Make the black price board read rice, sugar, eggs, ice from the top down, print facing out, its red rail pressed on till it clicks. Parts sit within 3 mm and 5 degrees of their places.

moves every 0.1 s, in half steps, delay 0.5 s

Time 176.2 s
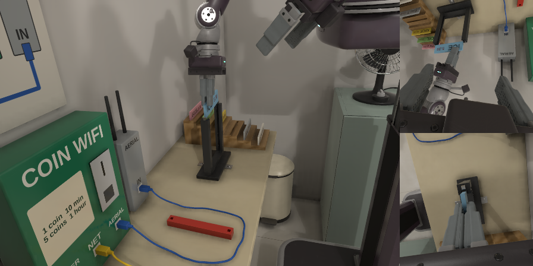C524 R500564442493597479405500531005e545457475 L536521399449573546431498427094e575413391

R503566501496500500500
R503582501
R503590501
R503590501
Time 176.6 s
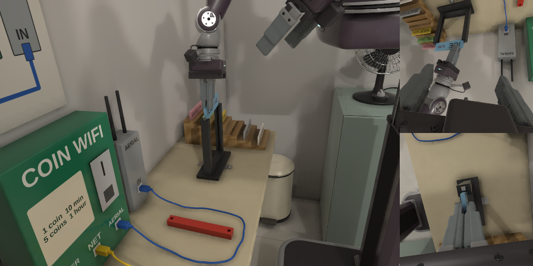C524 R500567442493597478405500530005e545459474 L536521399449573546431498427094e575413391

R503588501
R506574501
R506558501
R506536501
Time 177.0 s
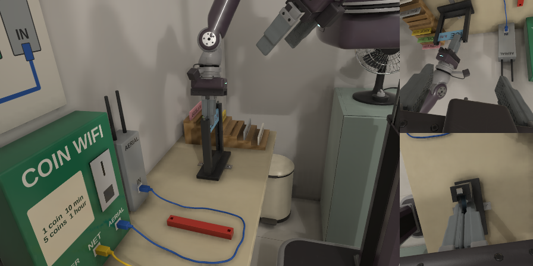C524 R500581442492597476405500531005e542471474 L536521399449573546431498427094e575413391

R504518502
R503506501
hold
hold
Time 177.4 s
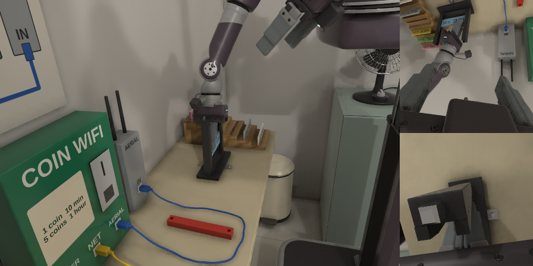C524 R500599442493597476405500531005e542490474 L536521399449573546431498427094e575413391

hold
R506500501500500500519
hold
R503498501
